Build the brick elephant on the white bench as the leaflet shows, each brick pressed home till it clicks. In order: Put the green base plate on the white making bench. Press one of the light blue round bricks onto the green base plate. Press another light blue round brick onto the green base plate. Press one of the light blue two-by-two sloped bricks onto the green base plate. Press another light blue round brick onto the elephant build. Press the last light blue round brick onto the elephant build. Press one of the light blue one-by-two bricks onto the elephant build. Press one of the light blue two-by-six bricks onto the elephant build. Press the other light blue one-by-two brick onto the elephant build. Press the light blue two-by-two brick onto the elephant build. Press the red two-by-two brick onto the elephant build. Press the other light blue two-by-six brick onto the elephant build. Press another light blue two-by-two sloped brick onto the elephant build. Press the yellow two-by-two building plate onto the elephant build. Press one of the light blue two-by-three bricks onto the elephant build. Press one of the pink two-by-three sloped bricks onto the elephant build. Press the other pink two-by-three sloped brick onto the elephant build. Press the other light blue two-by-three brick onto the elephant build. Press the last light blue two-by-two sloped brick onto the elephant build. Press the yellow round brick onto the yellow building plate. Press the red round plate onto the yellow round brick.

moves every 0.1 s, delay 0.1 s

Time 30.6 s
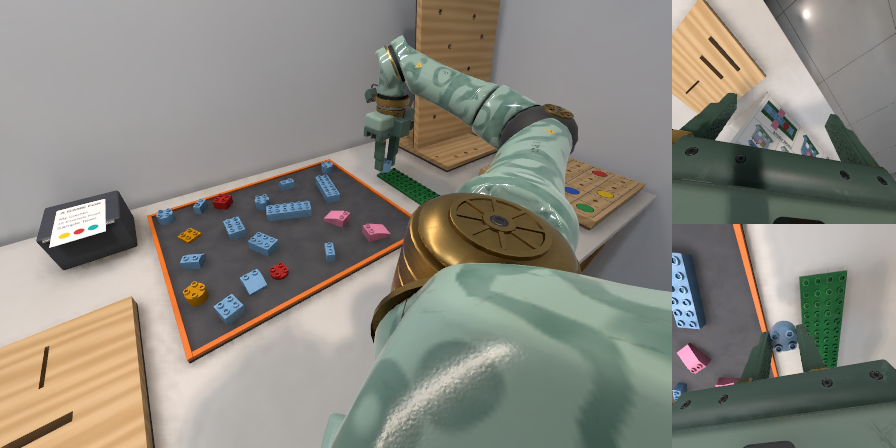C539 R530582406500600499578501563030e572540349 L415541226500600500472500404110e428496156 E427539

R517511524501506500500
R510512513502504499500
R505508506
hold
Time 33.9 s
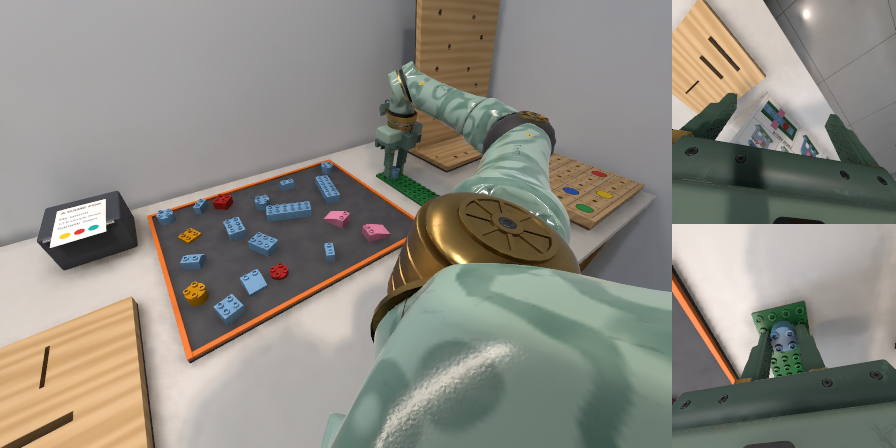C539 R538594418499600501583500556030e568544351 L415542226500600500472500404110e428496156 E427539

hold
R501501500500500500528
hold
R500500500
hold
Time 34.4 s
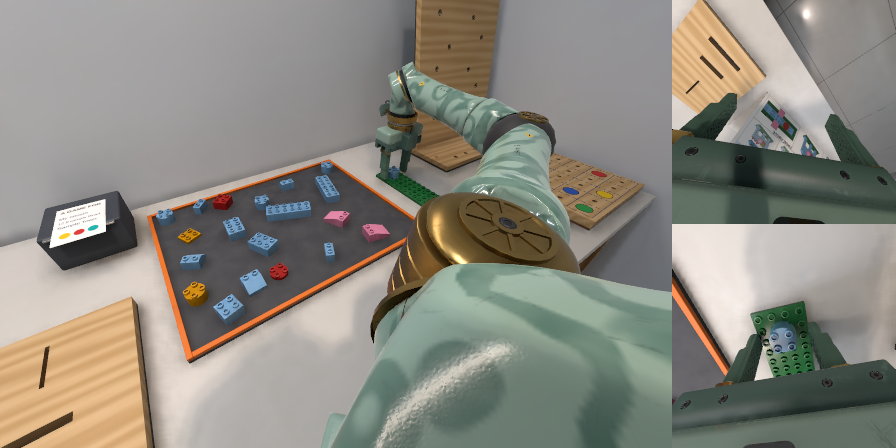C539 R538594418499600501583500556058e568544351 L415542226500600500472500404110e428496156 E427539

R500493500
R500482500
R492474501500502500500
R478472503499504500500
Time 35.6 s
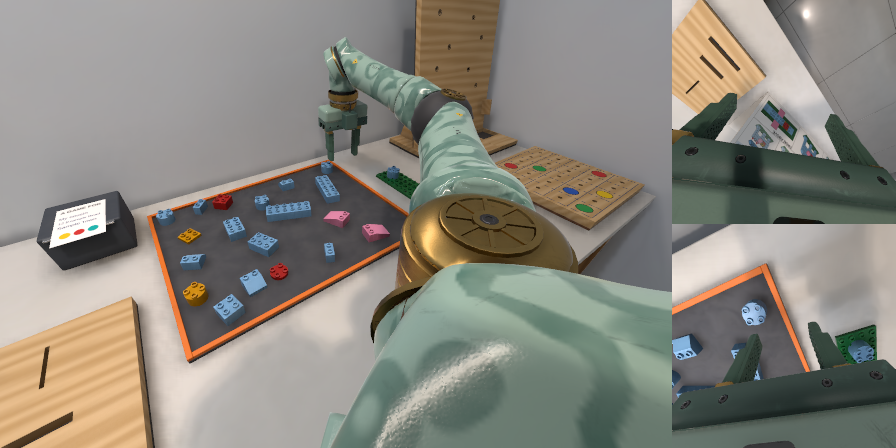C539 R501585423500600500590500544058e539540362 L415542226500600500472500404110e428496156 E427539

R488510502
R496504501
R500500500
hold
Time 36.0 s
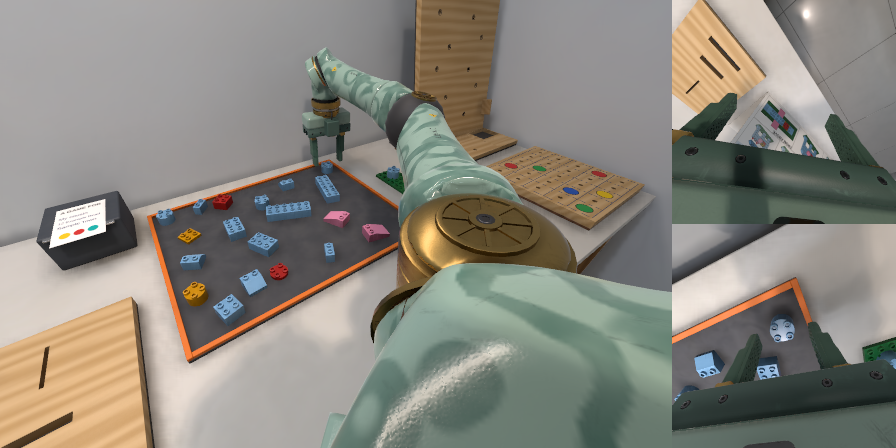C539 R494589424500600499591500541058e532541363 L415542226500600500472500404110e428496156 E427539

hold
R500504500
R499509500
R499511500
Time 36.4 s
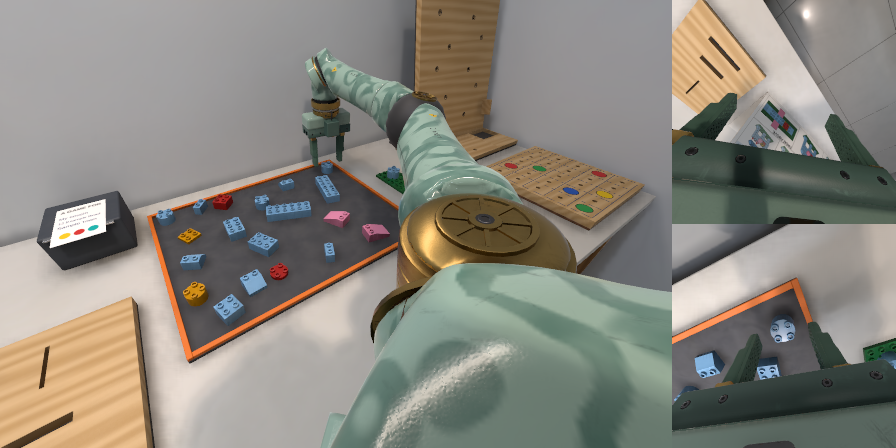C539 R493590424500600500591500541058e532541363 L415542226500600500472500404110e428496156 E427539

R500509500
R500506500
hold
hold
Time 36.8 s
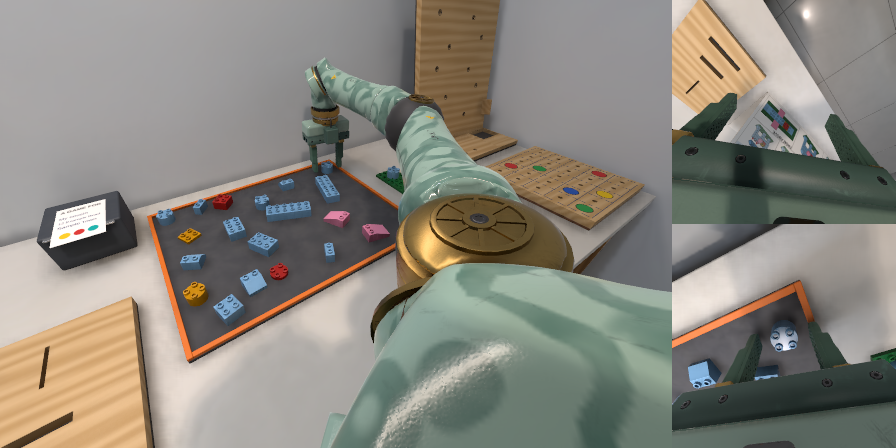C539 R493594424500600499591500541058e532542363 L415542226500600500472500404110e428496156 E427539

hold
R501500500501500500460
R501500500501500500460
R501499499500500501460
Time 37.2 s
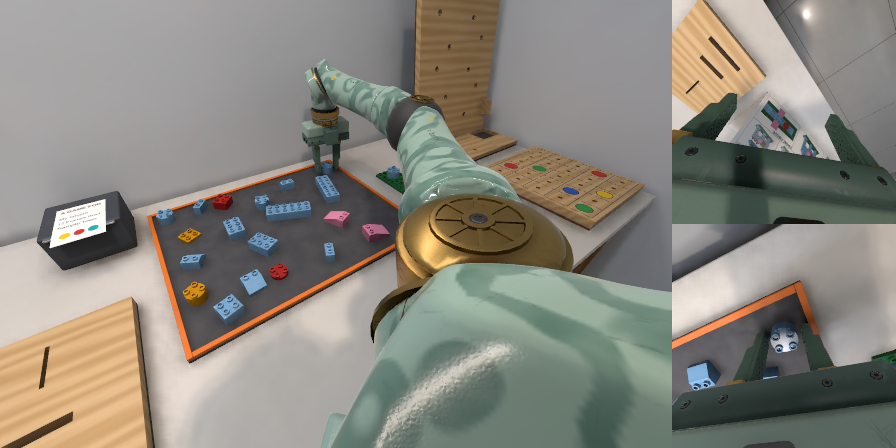C539 R493594424500600500591500541031e532542363 L415542226500600500472500404110e428496156 E427539

hold
R500499500
hold
hold
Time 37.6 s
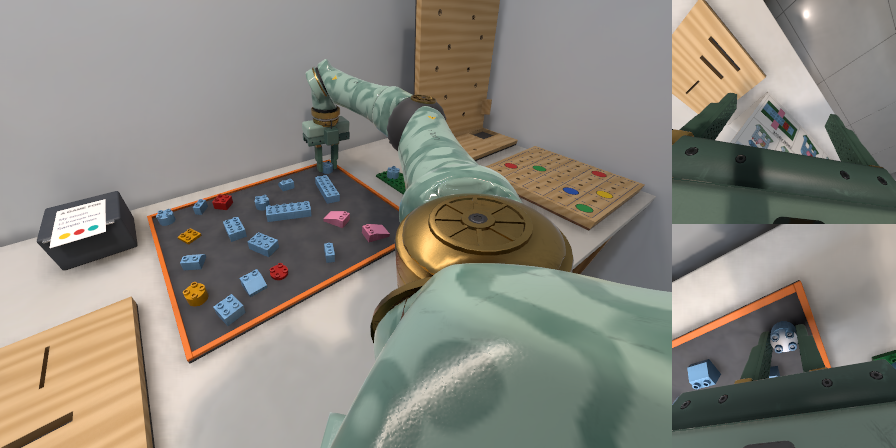C539 R493594424500600500591500541030e533542363 L415542226500600500472500404110e428496156 E427539

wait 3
R501488499
R504476498500499500500
R515470494500498499500
R529473489500497499500
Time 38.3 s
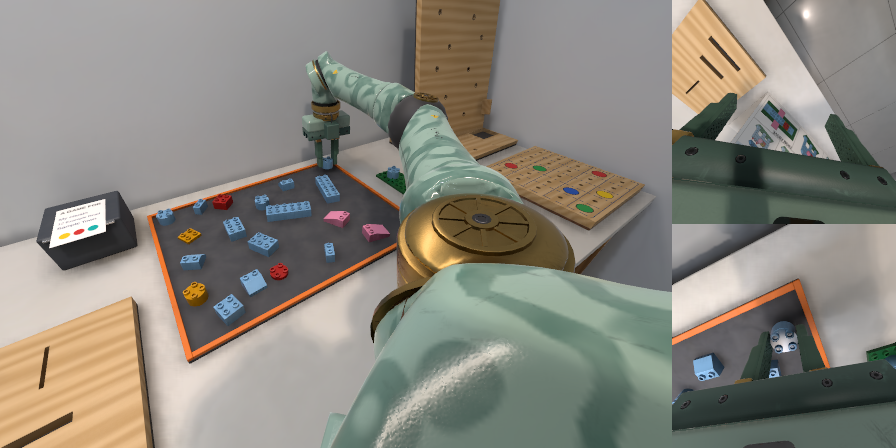C539 R494589424499600500591501542030e533541363 L415542226500600500472500404110e428496156 E427539

R541482485499496500500
R548492482499496500500
R550497481499496500500
R551499480499496500500e546500480
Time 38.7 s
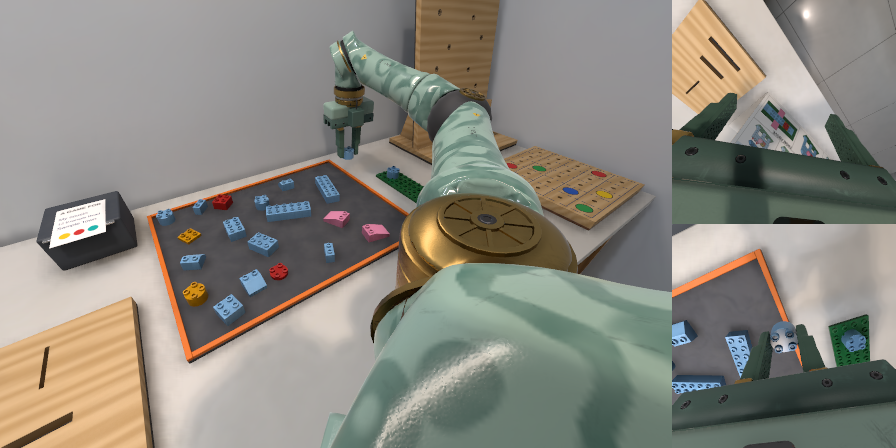C539 R509581418500600501588500547030e551538359 L415542226500600500472500404110e428496156 E427539

R551501480499497500500e544502476
R549503481499497500500e539501476
R548504481499496500500e536500474
R545506482499496499500e530501476
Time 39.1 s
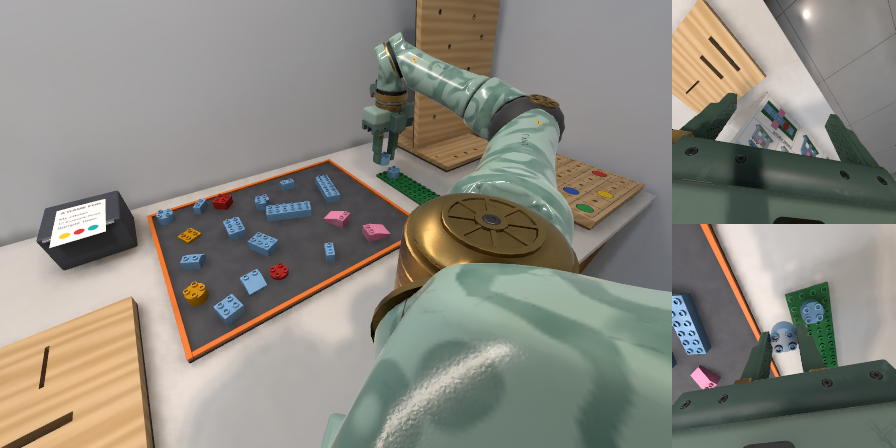C539 R531581410500600501586500551030e570539349 L415542226500600500472500404110e428496156 E427539

R533510487499497499500
R519513493
R509508497500499500500
R503502499
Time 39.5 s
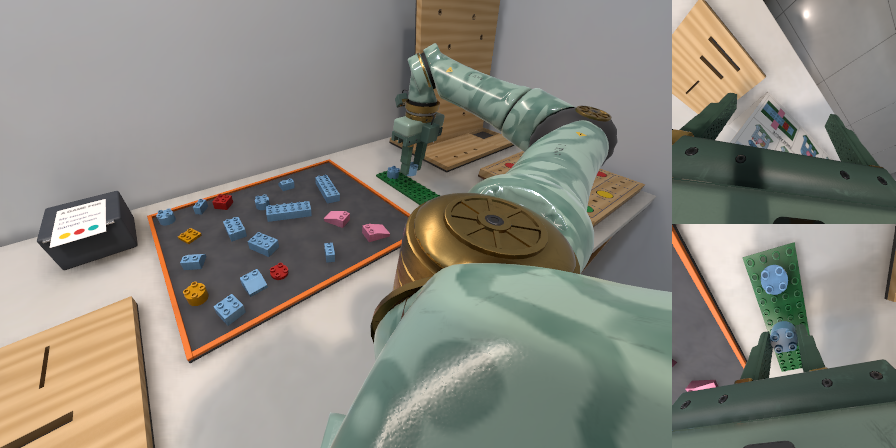C539 R546585405500600500583500555030e580540342 L415541226500600500472500404110e428496156 E427539

hold
hold
R500503500500500501500
R500507499501500501500
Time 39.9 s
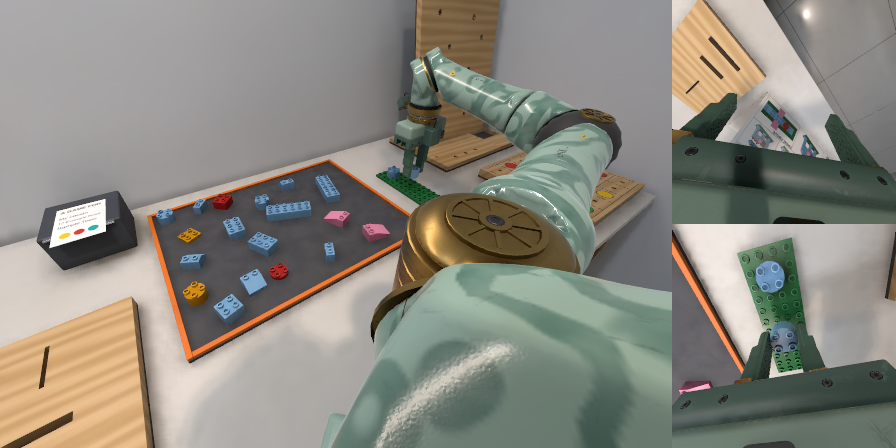C539 R546586404500600500583500556030e581540341 L415541226500600500472500404110e428496156 E427539

R500511499501500501500
R500512500
R500510500
R501507500
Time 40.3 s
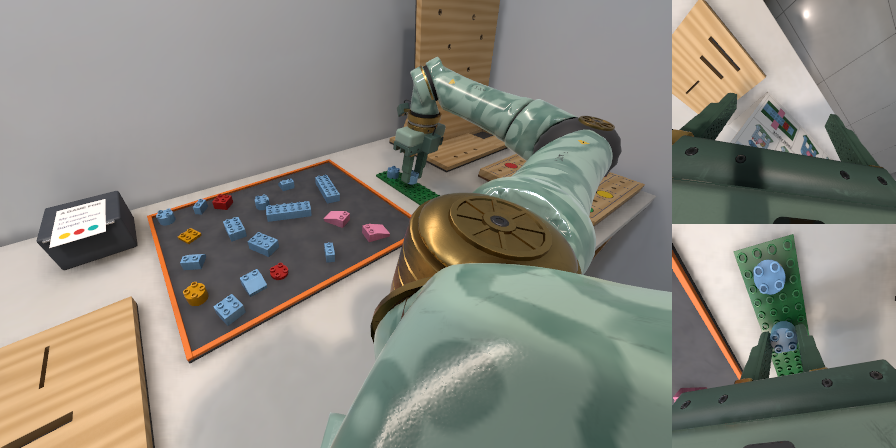C539 R546591404499600501583501556030e581542340 L415541226500600500472500404110e428496156 E427539

R501505500
R500503500
R500501499
R501500498
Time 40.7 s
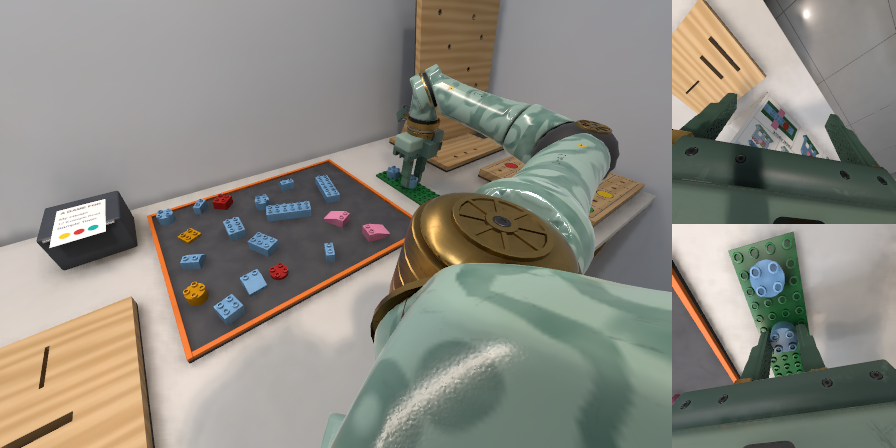C539 R547593404499600501583501556030e581543340 L415541226500600500472500404110e428496156 E427539

R502500499
R501500501
R499501502
R498501501
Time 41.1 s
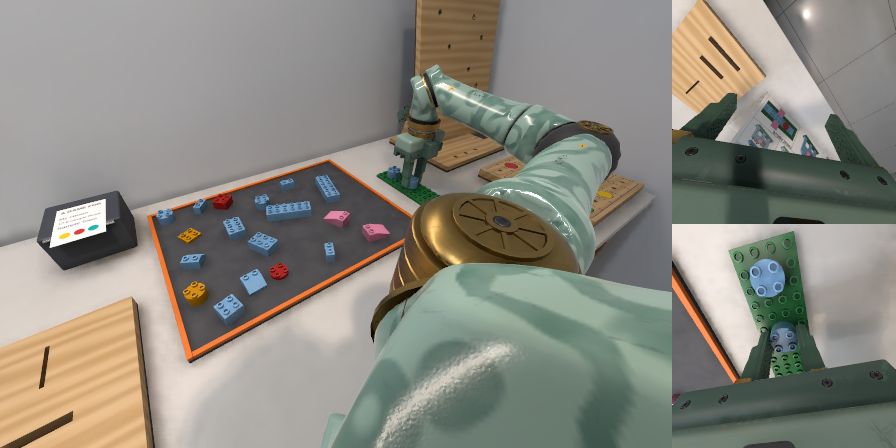C539 R547593404499600501583501556030e582543340 L415541226500600500472500404110e428496156 E427539

R499500499
R499501498
R500502499
R502504499
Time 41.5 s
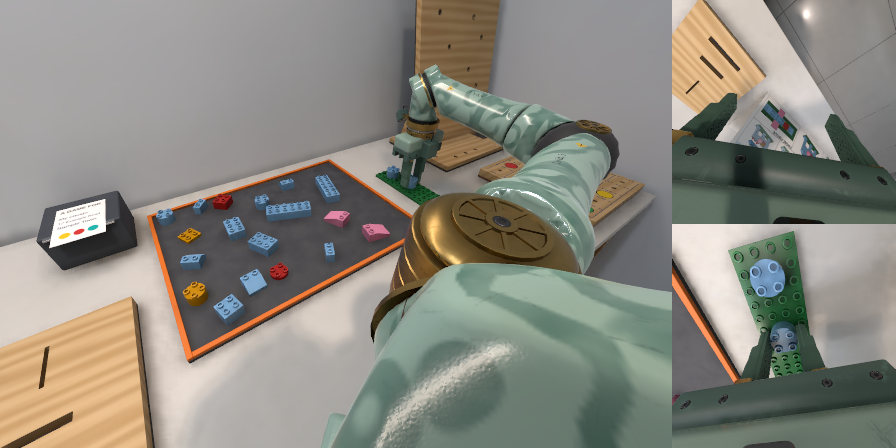C539 R546593404499600501583500556030e582543340 L415542226500600500472500404110e428496156 E427539

R502507500e501507498
R501509500
R501508500
R501507500
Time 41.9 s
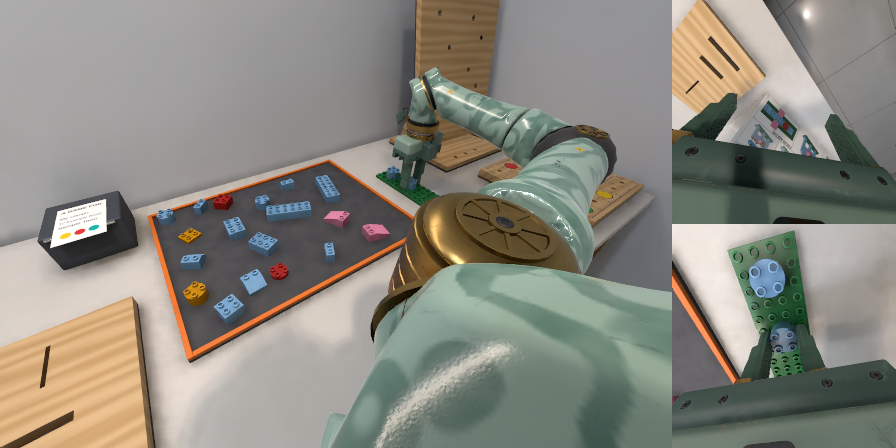C539 R546594405499600501583501556030e581545341 L415542226500600500472500404110e428496156 E427539

R501504500
R501501500
hold
hold
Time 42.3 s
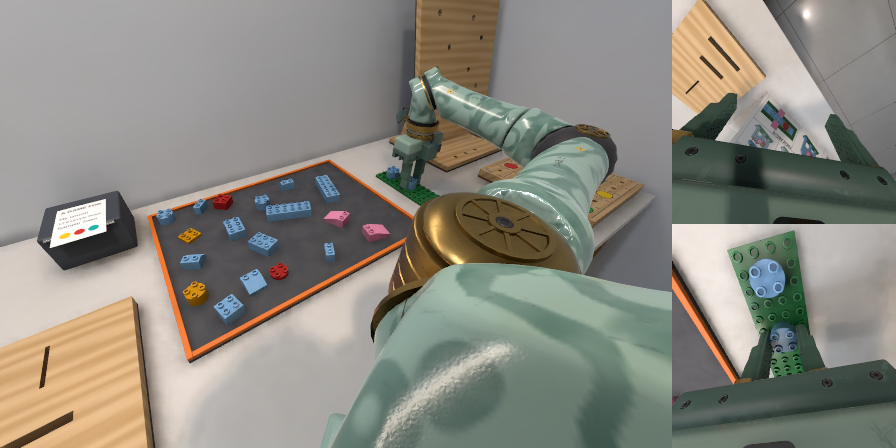C539 R546594404499600501583501556030e582545340 L415542226500600500472500404110e428496156 E427539

R501501500500500500528
hold
hold
hold
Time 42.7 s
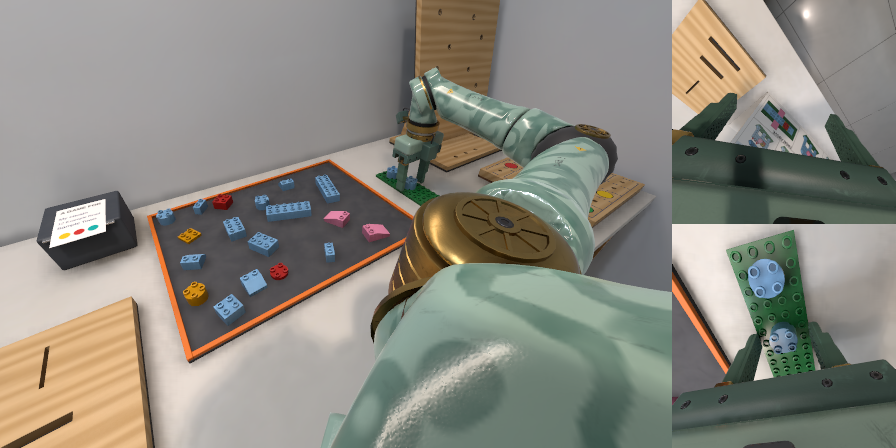C539 R546595404499600501583501556058e582545340 L415542226500600500472500404110e428496156 E427539

R501497500
R500487500
R497477500
R486473500500501500500
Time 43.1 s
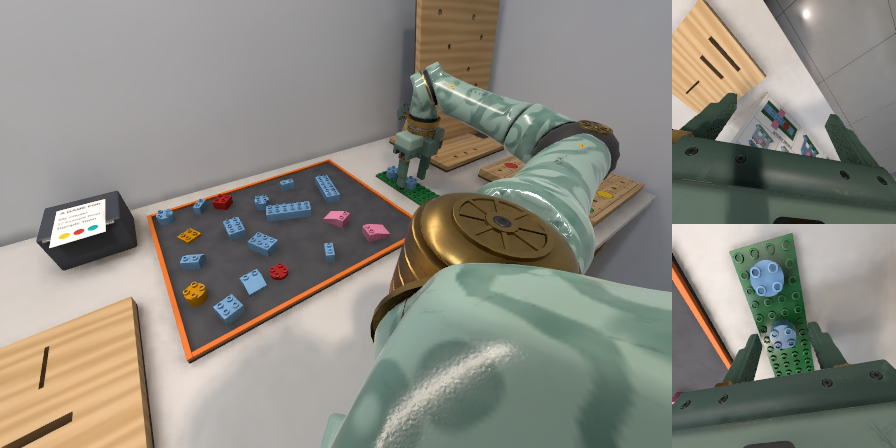C539 R546591404499600501583501556058e582543340 L415542226500600500472500404110e428496156 E427539

R472473500e487491513
R460483500e482497516
R451493500500501500500e477499519
R449498500e473501521
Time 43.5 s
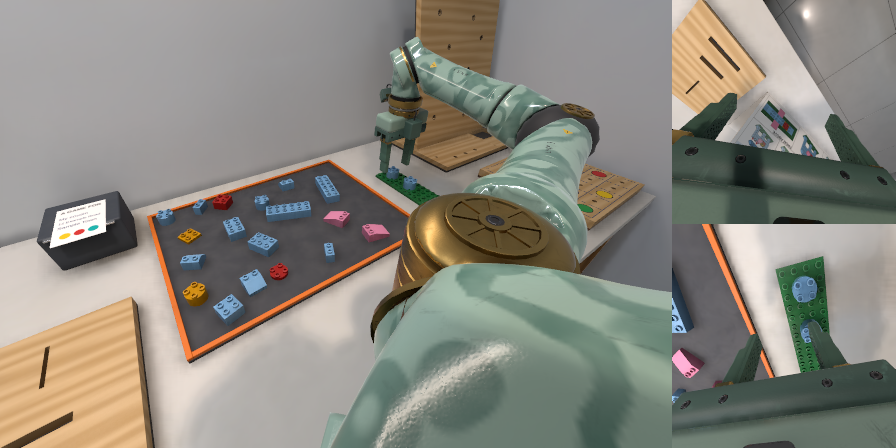C539 R532582404499600501584501555058e576539345 L415542226500600500472500404110e428496156 E427539

R449498499500501500500e471500521
R448499499500501500500e467501521
R448501500500501500500
R448502500
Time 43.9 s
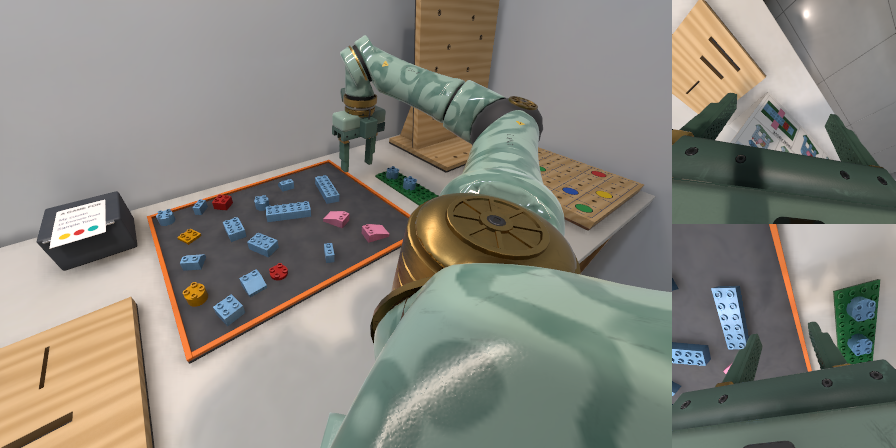C539 R509581404500600500584500554058e563540354 L415542226500600500472500404110e428496156 E427539

R448503500500501500500
R450504500
R450505500500501501500
R451506499
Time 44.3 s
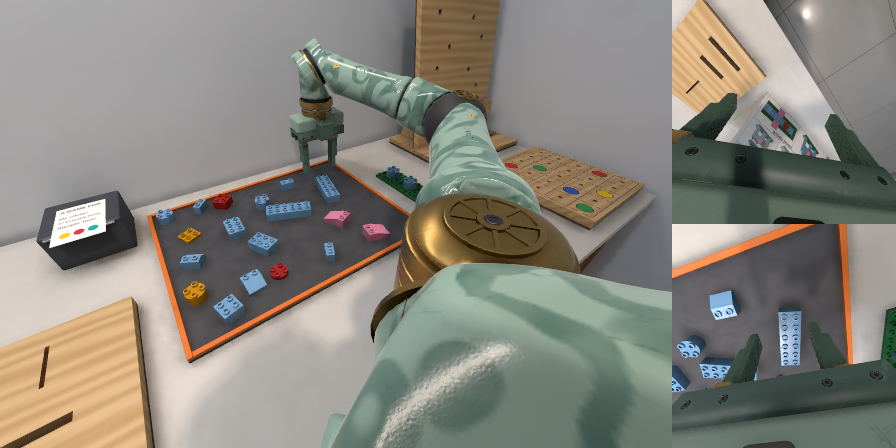C539 R487583404500600500585500552058e547539361 L415541226500600500472500404110e428496156 E427539

R455508499
R468510500500501500500
R480510500
R491506500
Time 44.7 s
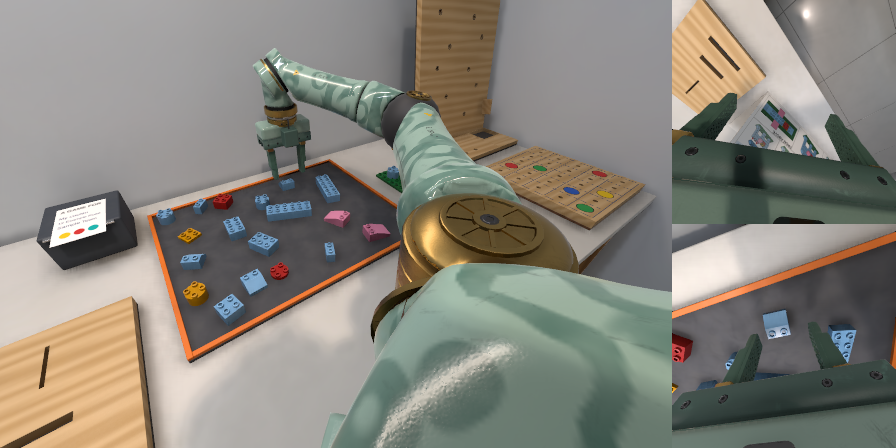C539 R470587403501600499586500551058e530540363 L415541226500600500472500404110e429496156 E427539

hold
hold
hold
hold
R501505500
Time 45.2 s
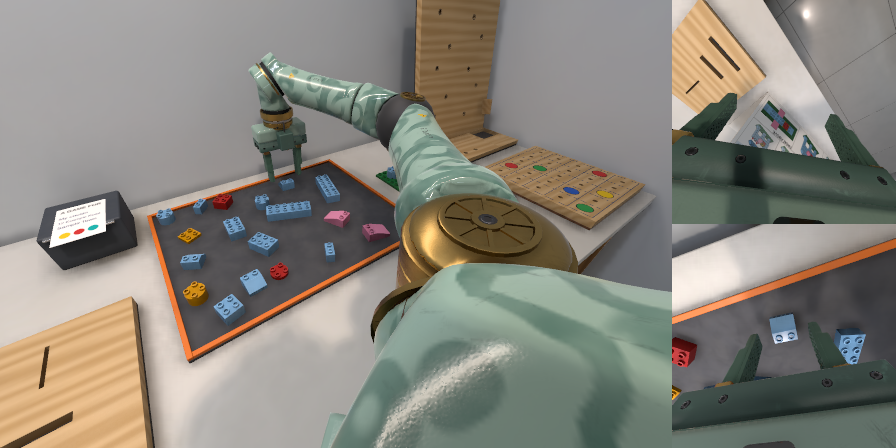C539 R468588403500600500586500551058e528541363 L415541226500600500472500404110e428496156 E427539

R501510499
R500511499
R500509500
R500506500
